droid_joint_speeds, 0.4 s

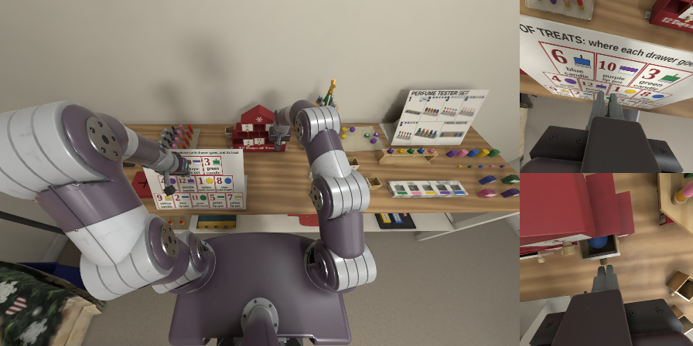R joints -11 47 14 69 -4 35 14, 610 -88 136, 26 1 -97, 1 -100 -1, 3. L joints 22 -4 25 124 26 17 -45, 377 288 228, 33 0 -94, 0 -100 0, 10. Torso joints 728. Base. Head 0 57. Camera 12 1 791, 54 0 -84, 0 -100 0

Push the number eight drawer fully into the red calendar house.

[0.02, 0.24, -0.14, -0.30, 0.03, 0.20, -0.05, 0.93, 0.00, 0.00, 0.00, 0.00, 0.00, 0.00, 0.00, 0.89, 0.000, 0.000, 0.000, 0.000, 0.00, 0.00]
